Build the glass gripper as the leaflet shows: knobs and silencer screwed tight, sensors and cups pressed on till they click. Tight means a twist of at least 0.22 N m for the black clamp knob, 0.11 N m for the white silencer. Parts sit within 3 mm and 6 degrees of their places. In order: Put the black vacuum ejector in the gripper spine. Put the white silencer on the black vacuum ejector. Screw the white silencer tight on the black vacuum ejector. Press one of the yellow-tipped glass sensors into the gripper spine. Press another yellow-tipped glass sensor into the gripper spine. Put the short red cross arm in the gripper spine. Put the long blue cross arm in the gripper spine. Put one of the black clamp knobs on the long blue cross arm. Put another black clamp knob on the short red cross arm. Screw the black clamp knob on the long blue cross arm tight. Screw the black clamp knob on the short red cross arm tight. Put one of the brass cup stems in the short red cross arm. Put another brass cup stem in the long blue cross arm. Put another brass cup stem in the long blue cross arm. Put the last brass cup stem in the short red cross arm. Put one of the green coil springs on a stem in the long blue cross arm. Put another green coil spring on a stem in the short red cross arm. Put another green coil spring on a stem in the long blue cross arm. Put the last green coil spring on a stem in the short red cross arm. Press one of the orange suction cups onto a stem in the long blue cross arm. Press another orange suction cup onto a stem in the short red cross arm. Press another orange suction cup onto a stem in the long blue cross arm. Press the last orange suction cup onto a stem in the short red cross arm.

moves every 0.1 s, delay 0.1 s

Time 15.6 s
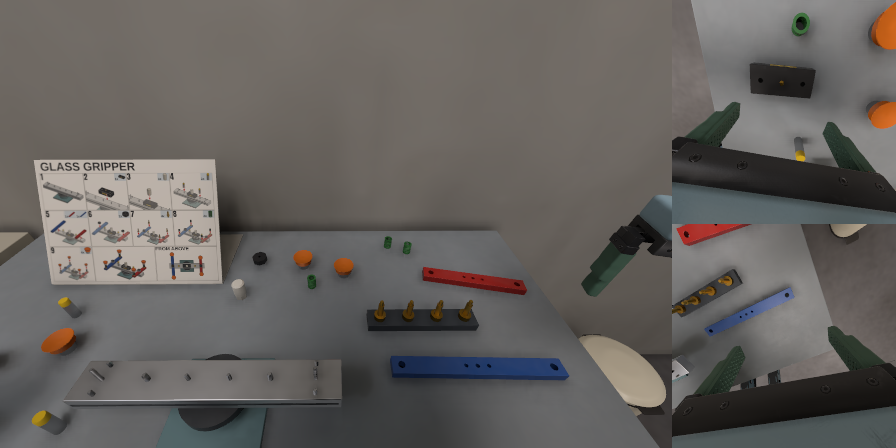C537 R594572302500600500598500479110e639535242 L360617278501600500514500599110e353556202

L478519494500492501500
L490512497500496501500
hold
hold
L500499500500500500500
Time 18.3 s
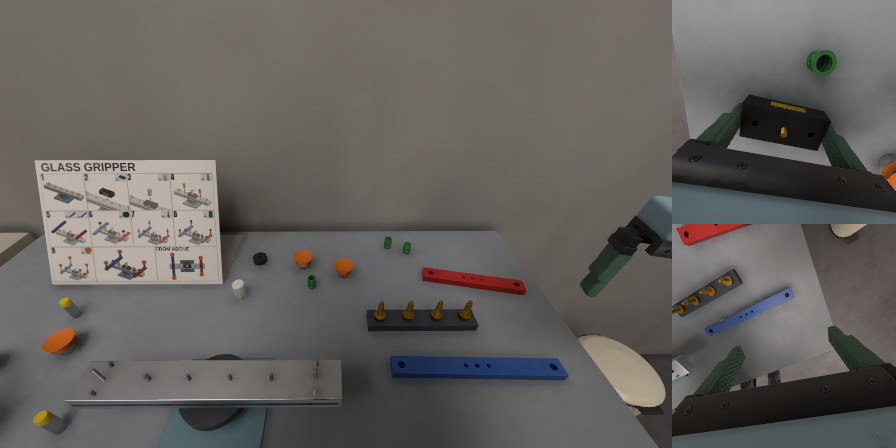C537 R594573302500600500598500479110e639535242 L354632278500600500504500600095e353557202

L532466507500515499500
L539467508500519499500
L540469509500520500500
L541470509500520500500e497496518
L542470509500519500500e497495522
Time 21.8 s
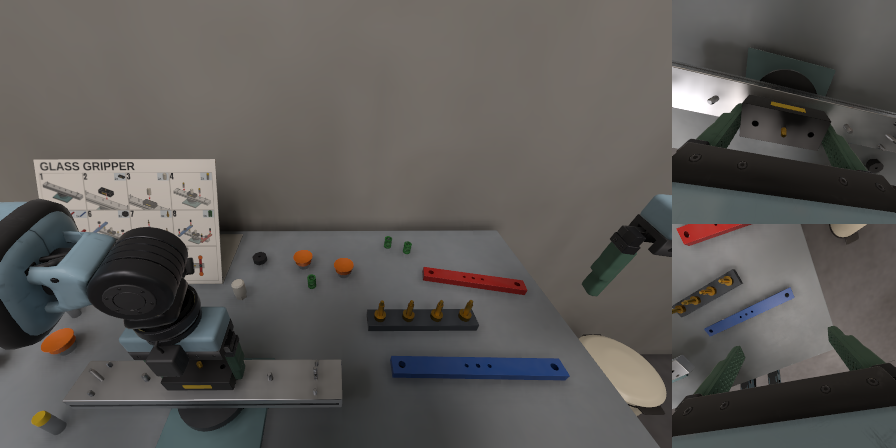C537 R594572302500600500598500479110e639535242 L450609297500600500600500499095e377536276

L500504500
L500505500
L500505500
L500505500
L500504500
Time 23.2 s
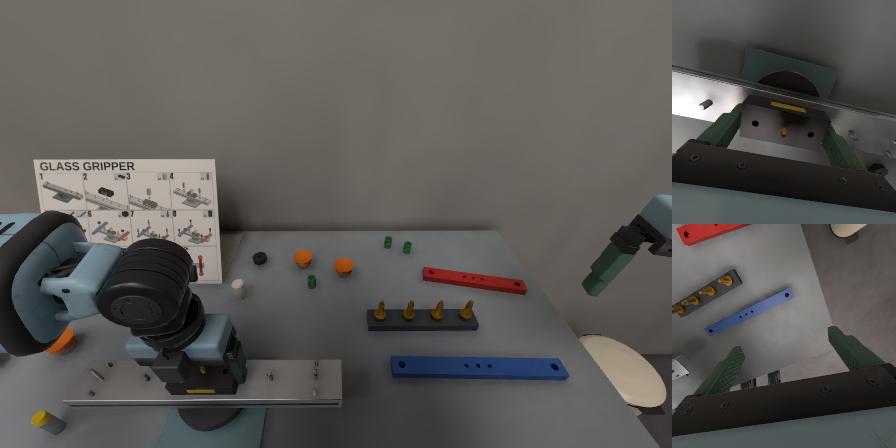C537 R594572302500600500598500479110e639535242 L450612297500600500600500499095e377538276

hold
hold
L500496500
L500485500
L500474504
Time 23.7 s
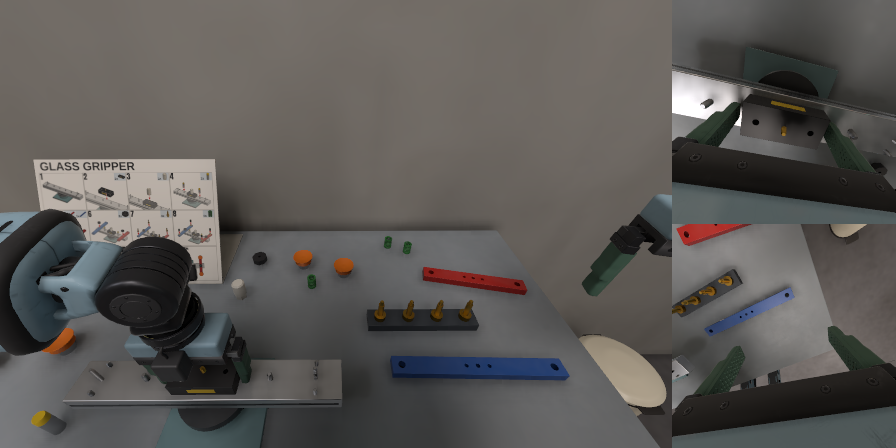C537 R594572302500600500598500479110e639535241 L450611297500600500600500499109e377538276

L499468513
L496474525500500500460
L494493540500500500460e507497506
L493510549500500500460e512504512
L493517552500500500460e515507515
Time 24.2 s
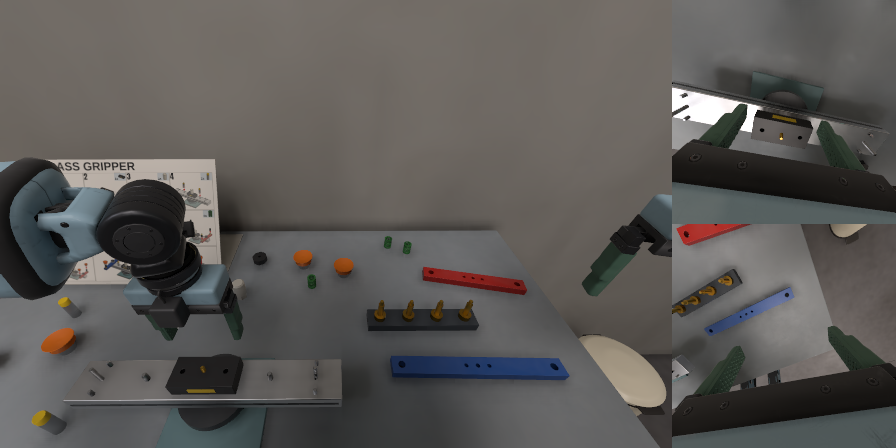C537 R594572302500600500598500479110e639535242 L448601310500600500600500500085e378533276

L493518553500500500470
L493520552
L493520552
L493520552501499499500
L494519548e525512517
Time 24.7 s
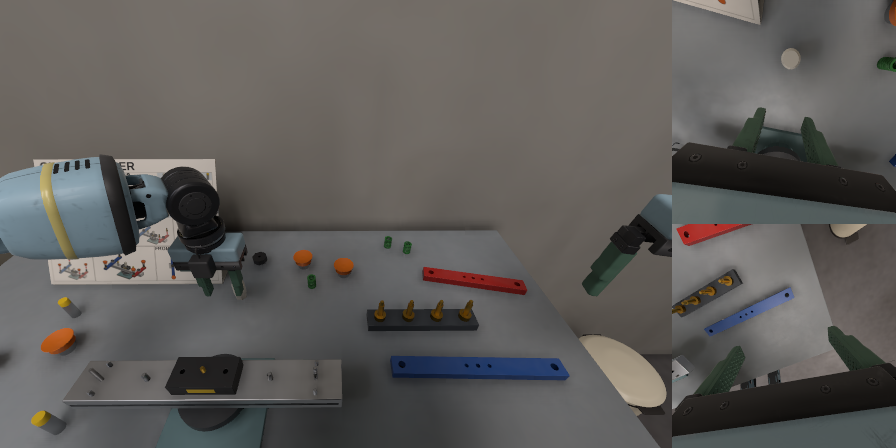C537 R594572302500600500598500479110e639535242 L445611338500600499600500500048e388539285

L495519536501500500500
L497515523
L498508511
hold
hold
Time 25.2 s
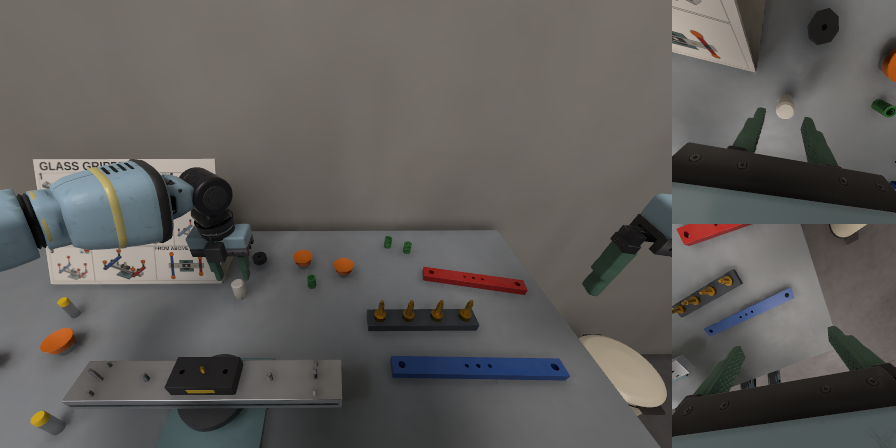C537 R594572302500600500598500479110e639535241 L443618352500600500600500500048e398545291

L501508501
L501516501501500500500
L501521501
L501520501
L501518501
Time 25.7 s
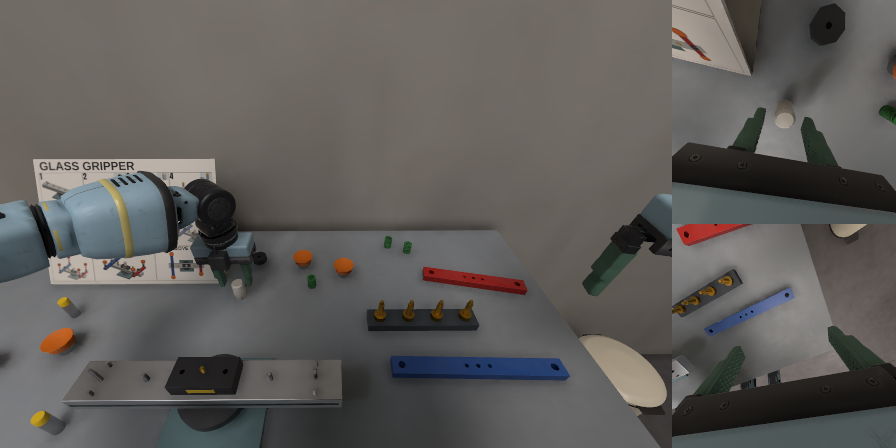C537 R594572302500600500598500479110e639535241 L443624353500600501600500500048e398548292

L501515500
L500509500
hold
hold
L500500500500500501460
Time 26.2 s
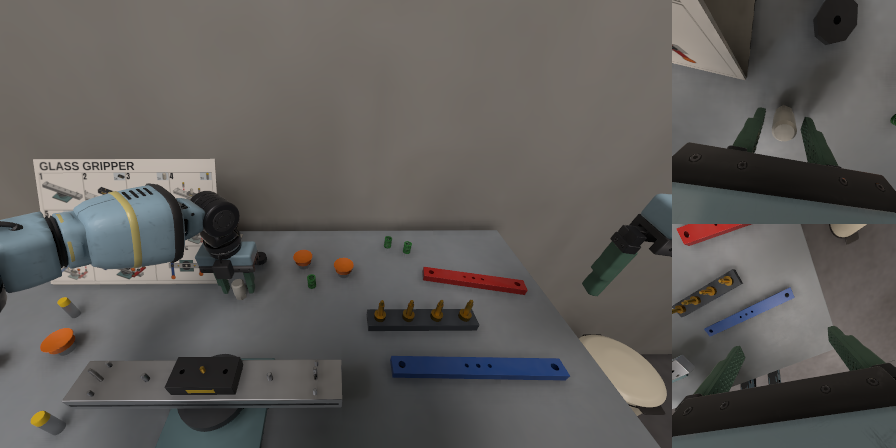C537 R594572302500600500598500479110e639535241 L444630353500600501600500500048e399552292

L500500500500500501460
L500500500500500500460
hold
hold
hold
L501487496
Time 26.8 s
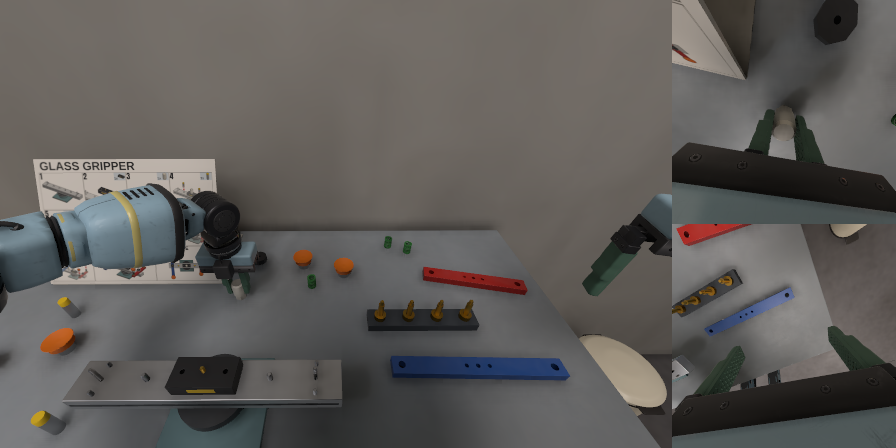C537 R594572302500600500598500479110e639535241 L444630353500600501600500500026e400552292

L502474489e490482495
L503467476e482476490
L505467464e477476486
L505469457
L506469455
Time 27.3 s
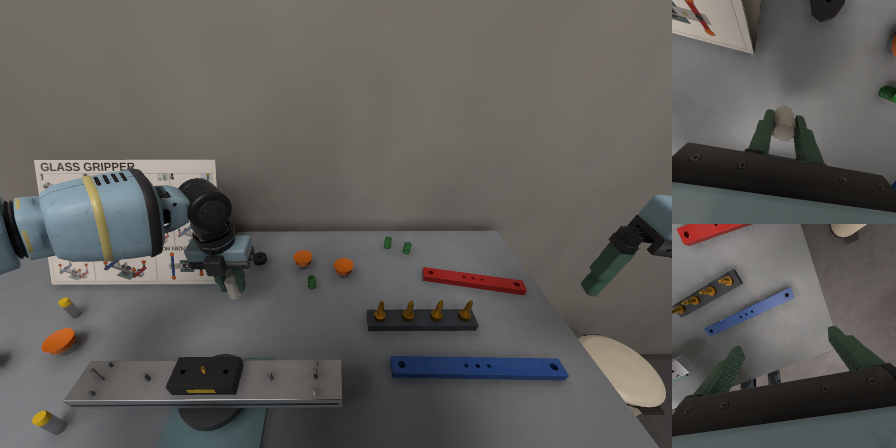C537 R594572302500600500598500479110e639535242 L445618344500600502600500500026e392543288

L506470454
L506470454
L506471454e484484484
L507472454e487482485
L506477452e489487487
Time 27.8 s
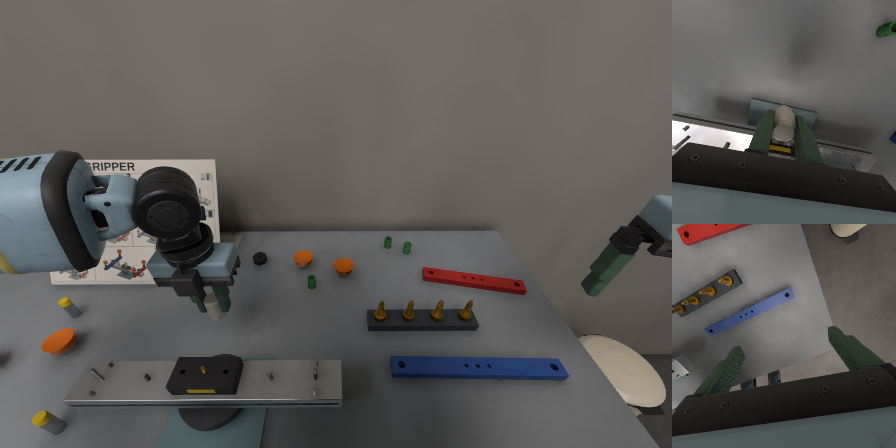C537 R594572302500600500598500479110e639535242 L448601319500600502600500500026e381534279

L506484452e491490487
L505498461
L504508475
L502509488
hold
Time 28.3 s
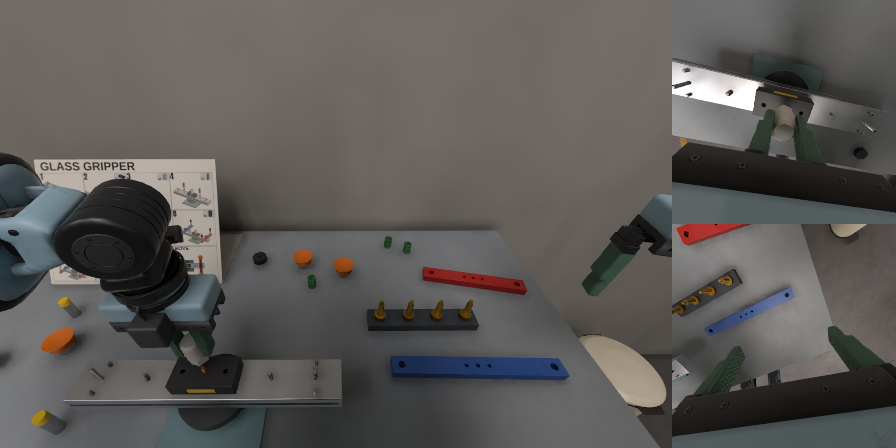C537 R594572302500600500598500479110e639535242 L450596298500600501600500500026e377530274

hold
hold
L500501500
L500502501
L499503501499500500500
L499503501
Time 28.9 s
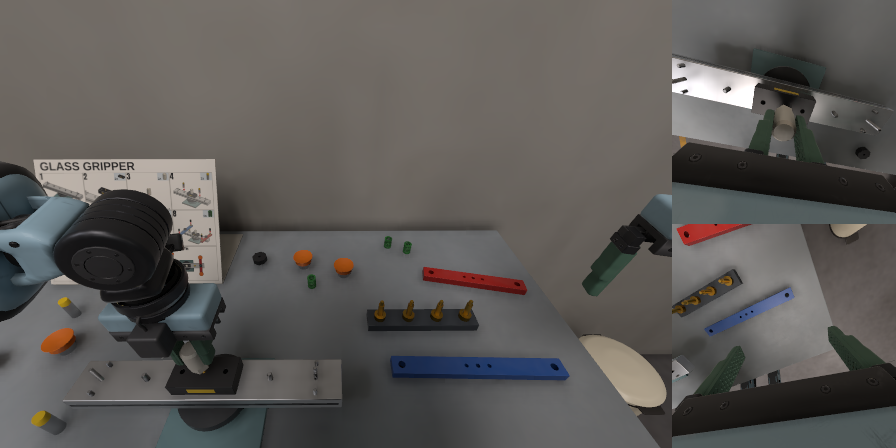C537 R594572302500600500598500479110e639535242 L450597297500600501600500500026e376531274

L499503500
L500504500
L500505500
L500505500
L500504500
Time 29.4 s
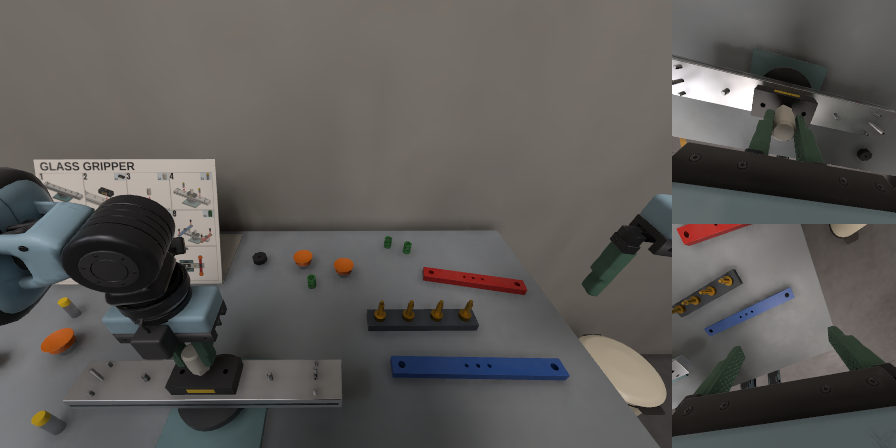C537 R594572302500600500598500479110e639535242 L450599297500600500600500500026e376532274

L500504500
L500505500
L500505500
L500500500
hold
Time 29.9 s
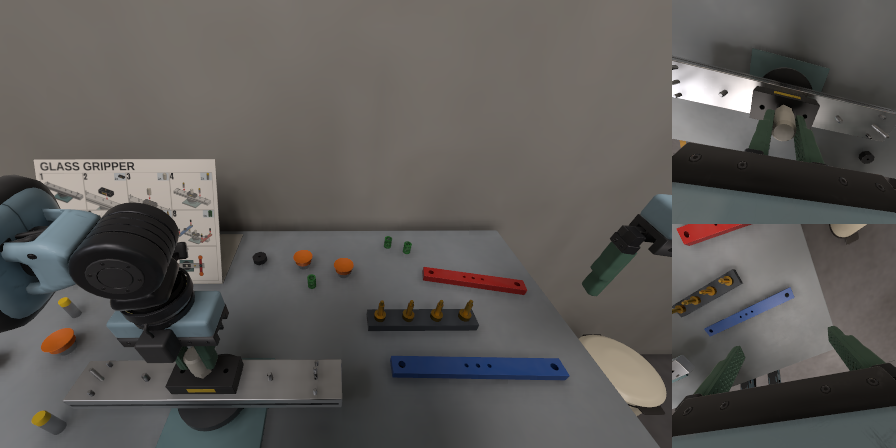C537 R594572302500600500598500479110e639535242 L450601297500600500600500500026e376533275

hold
hold
hold
hold
L500500500500522500500
L500500500500544500500
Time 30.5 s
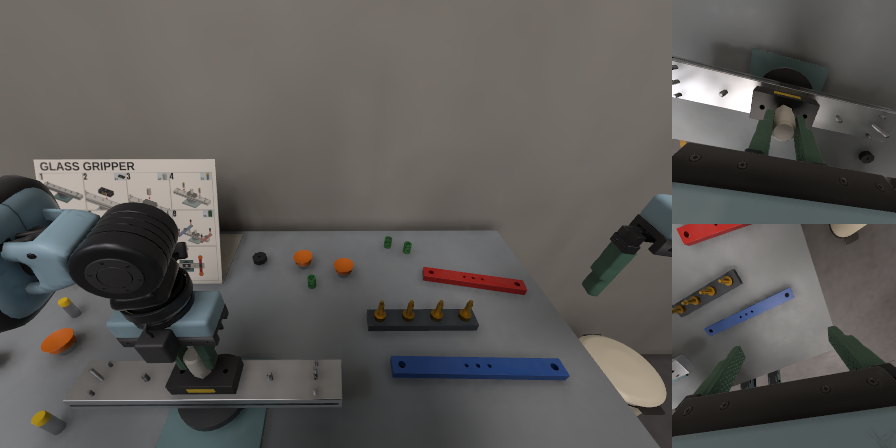C537 R594572302500600500598500479110e639535242 L450601297500600500600500496026e376533275

L500501500500552499500e500503500
L500501500500552499500
L499501500500552500500e500500500
L499501501500552500500
L499501501500553500500
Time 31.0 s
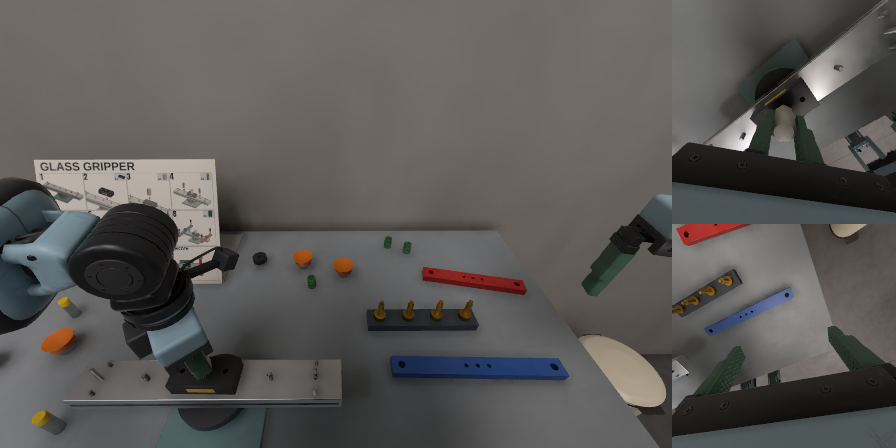C537 R594572302500600500598500479110e639535242 L450601297500600500554500416026e376535275

L499501501500553500500e499501500
L499501500500552500500
L499501501500552500500
L499501501500553500500e499502500
L499501501500553500500
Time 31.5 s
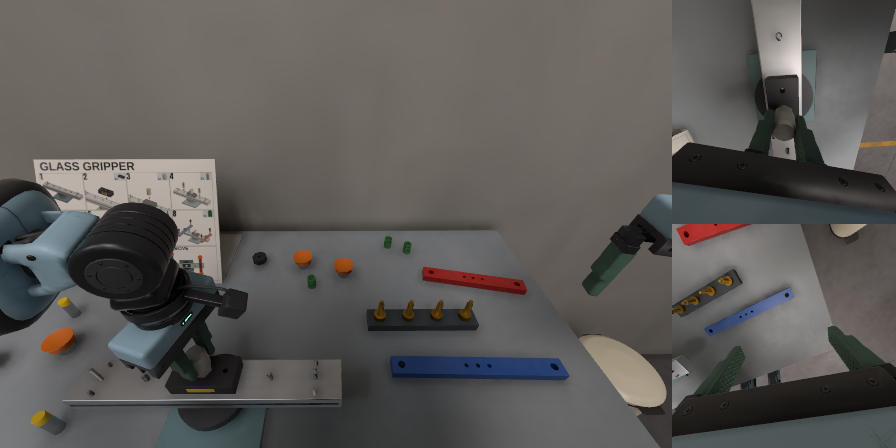C537 R594572302500600500598500479110e639535242 L450601297500600500460500408026e376536275

L499501501501552500500
L499501501501552500500e500501500
L499501501500552500500
L499501501500553500500e500499500
L499501501500553500500
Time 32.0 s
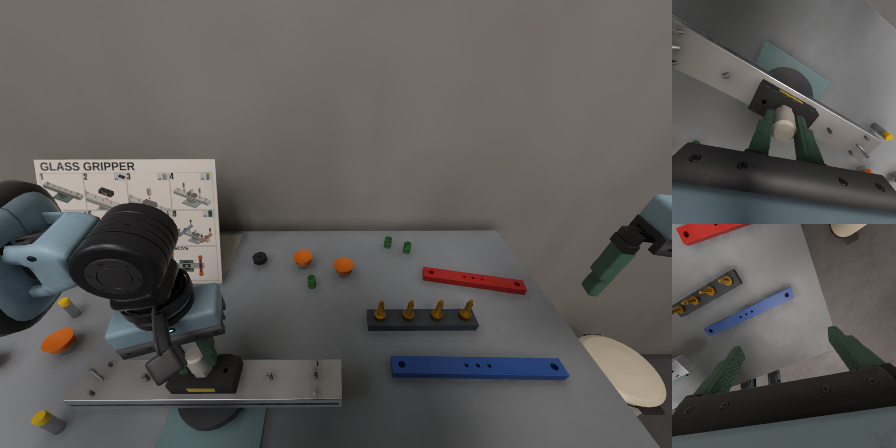C537 R594572302500600500598500479110e639535242 L450601297500600500402500481026e376537275

L500501501501553500500
L500501501501552500500e501502501
L500501501500552500500
L500501501500553500500
L500501501500549500500e499501500
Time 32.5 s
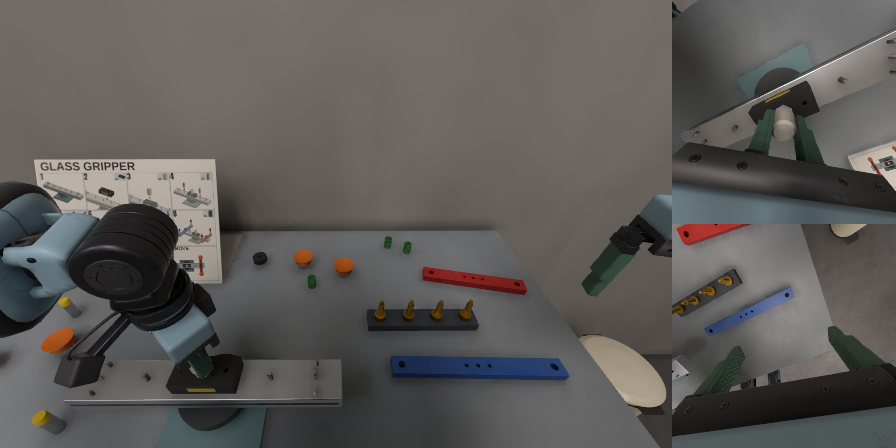C537 R594572302500600500598500479110e639535242 L450601297500600500430500571026e376538275

L500501501500531500500
hold
hold
L500501501500500500500
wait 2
L500501501500499500512
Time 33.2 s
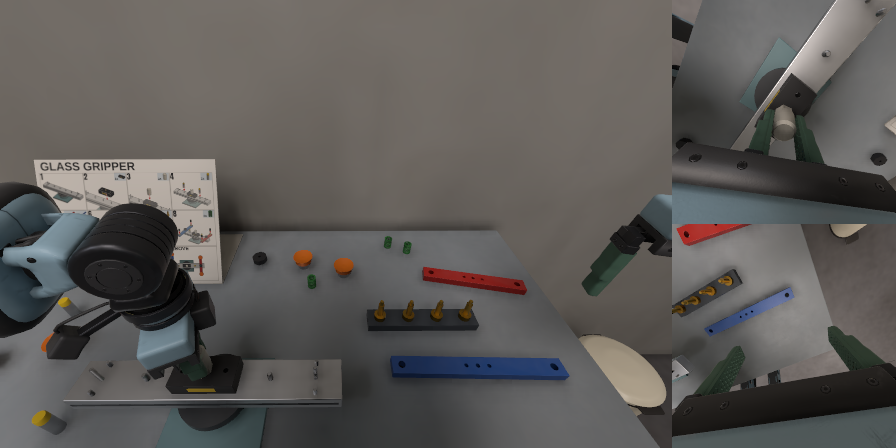C537 R594572302500600500598500479110e639535242 L450601297500600500461500592026e376538275

L501501500500494500500
L501501500500476500500
L500500499500458501500e500496500
L500500500500449501500
L500499500501448500500
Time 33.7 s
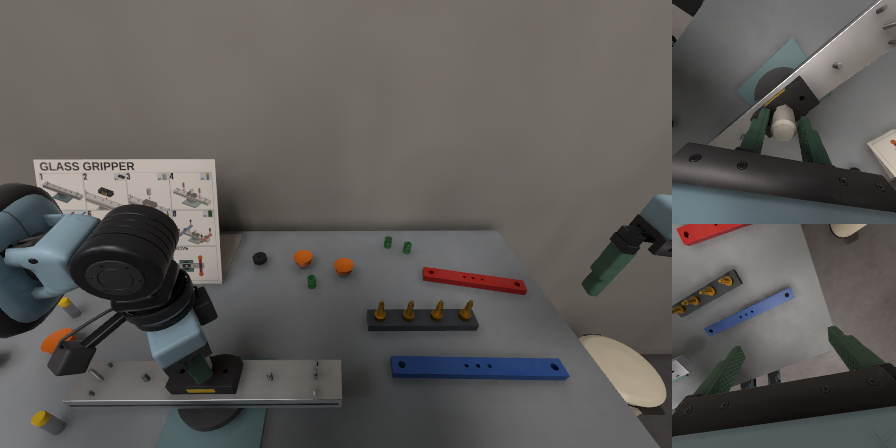C537 R594572302500600500598500479110e639535242 L450602297500600500433500574038e376538275

L500500500501448500500e500497499
L500500500500448500500
L500500500500447500500
L500501500499447500500
L500500500500448501500e501497501
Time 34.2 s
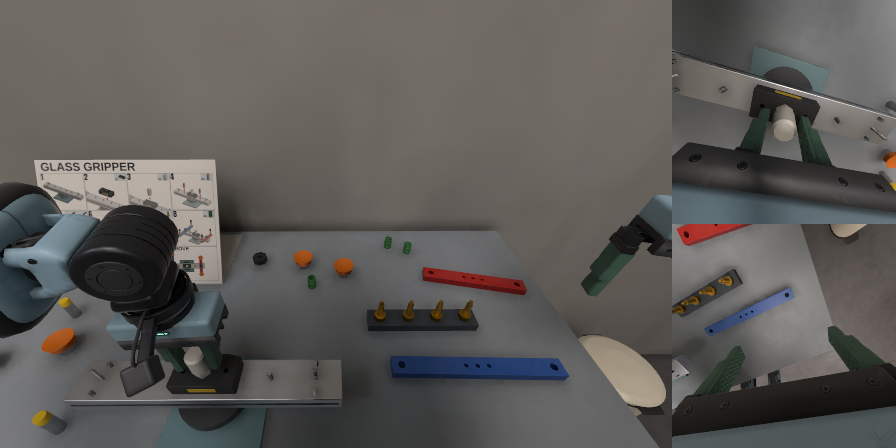C537 R594572302500600500598500479110e639535242 L450602297500600500401500486038e376537275

L500499500500448501500
L501499500500447500500
L500500500500447500500e500495499
L500501500500448500500
L500500500500448501500
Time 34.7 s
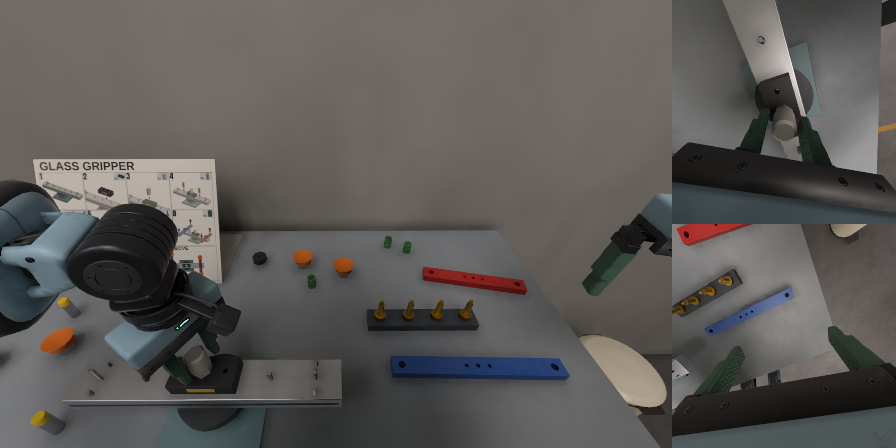C537 R594572302500600500598500479110e639535242 L450602297500600500457500410038e376536275

L500501500499447501500
L500500500500447500500e501498500
L500500500500448500500
L500499500500448500500
L500499500500447500500e502496500
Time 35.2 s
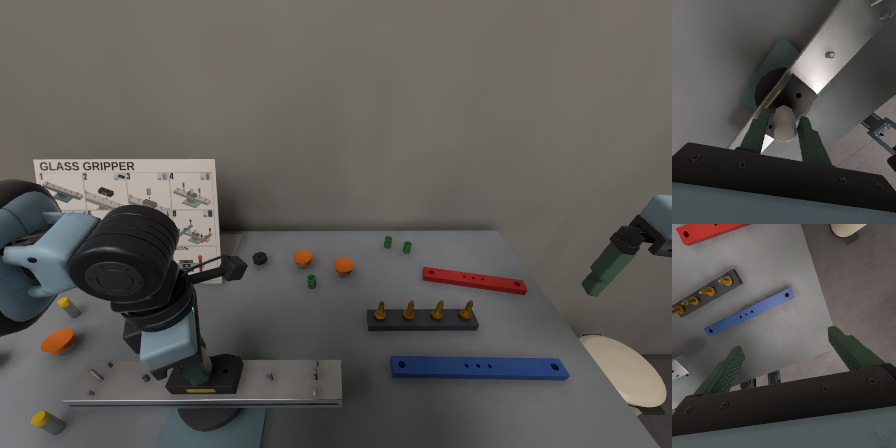C537 R594572302500600500598500479110e639535241 L450602297500600500551500414038e376535275

L500500500500447501500
L500500500500448501500
L500500500500448500500e499498499
L500500500500447500500
L500500500500447500500
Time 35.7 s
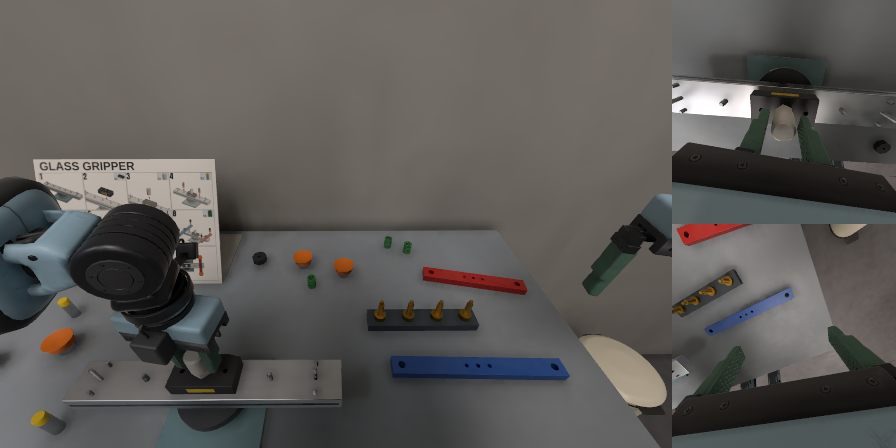C537 R594572302500600500598500479110e639535241 L450601297500600500600500494038e376534275

L500501500500448500500e499497499
L500500500500451500500
L500500500500469500500
L500500500500489500500
hold
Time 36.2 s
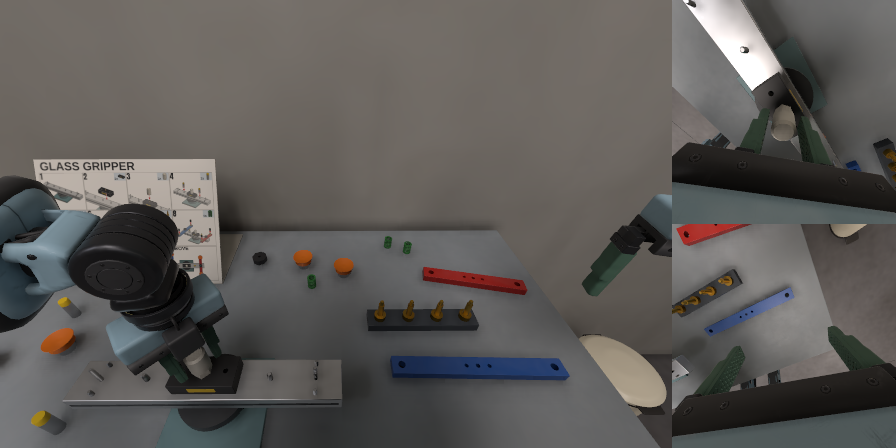C537 R594572302500600500598500479110e639535242 L450601297500600500570500571038e376533275

hold
L500500500500501500462
L500500500500506500500
L500500500500523500500
L500500500500542500500e499500500
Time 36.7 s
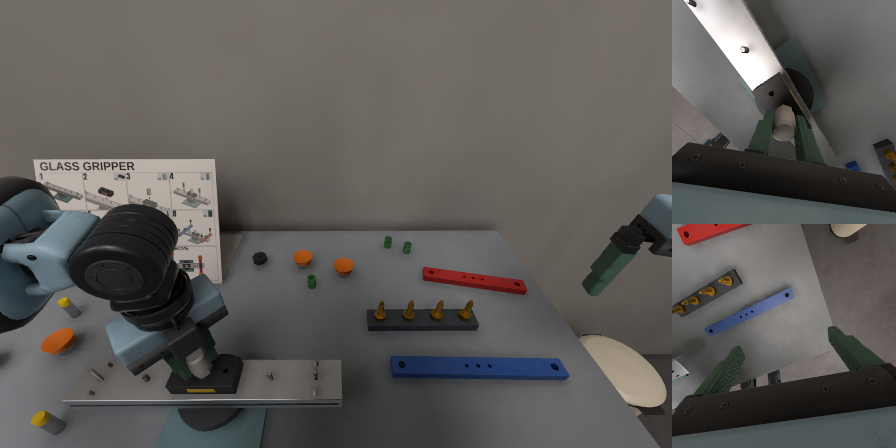C537 R594572302500600500598500479110e639535242 L450601297500600500575500567027e376533275

L500500500500551500500
L500500500500553500500
L500500500500553499500e501500500
L500500500500553499500
L500500500500552500500
